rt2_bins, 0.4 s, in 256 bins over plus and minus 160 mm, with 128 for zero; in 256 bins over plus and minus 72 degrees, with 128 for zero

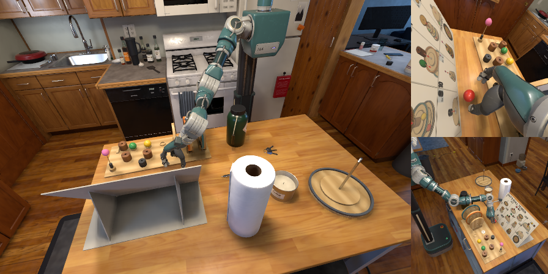R 567 -575 73, 24 -6 -97, -56 -82 -9, 66, tips 15 6 125, 24 87 125, 6 87 126, -10 41 66, -21 39 59. Base. Camera 1122 -534 667, -76 14 -64, 21 98 -4

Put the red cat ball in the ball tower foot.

0 133 129 111 128 129 129 102 128 130 128 129 123 128 128 124 128 128 128 128 128 128 128 128 128 128
